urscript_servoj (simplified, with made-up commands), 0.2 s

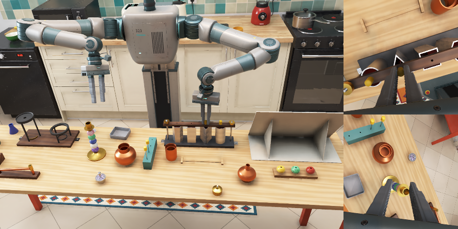R joints 111 48 -106 137 -106 77 34, 532 -197 319, 42 4 -91, 77 -54 33, 39. L joints 78 63 -94 129 -104 82 58, 451 313 144, 1 0 -100, -17 -99 0, 15. Torso joints 745. Base. Camera 1675 326 1049, -81 -12 -57, -11 99 -6
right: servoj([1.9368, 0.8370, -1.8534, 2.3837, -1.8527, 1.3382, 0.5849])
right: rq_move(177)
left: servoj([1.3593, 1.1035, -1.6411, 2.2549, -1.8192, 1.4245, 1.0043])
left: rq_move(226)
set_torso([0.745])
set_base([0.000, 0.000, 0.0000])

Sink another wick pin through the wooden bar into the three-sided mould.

left: rq_move(206)
set_base([0.000, 0.000, -0.0005])
